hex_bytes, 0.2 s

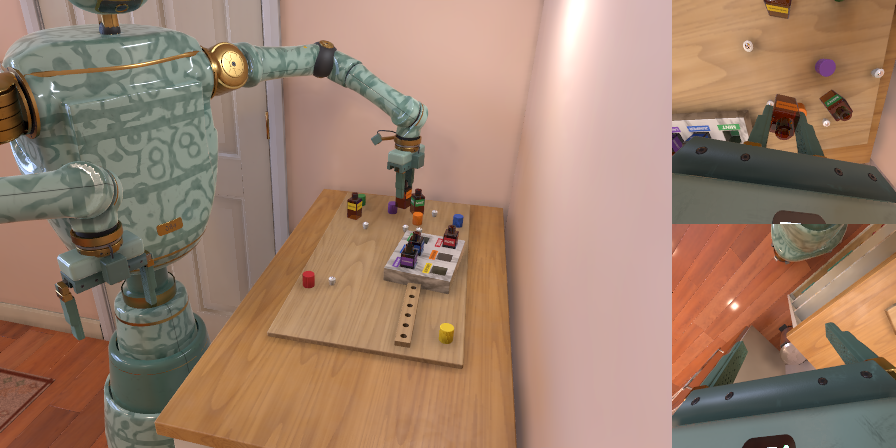R -346 498 669, 0 100 0, 66 0 75, 110. L 184 549 1278, 0 100 0, 62 0 79, 31. Base. Camera 1526, 0 45 89, 100 0 0

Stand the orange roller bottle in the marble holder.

8008008008008008000005FA69A6EF7F780375AC36800800800
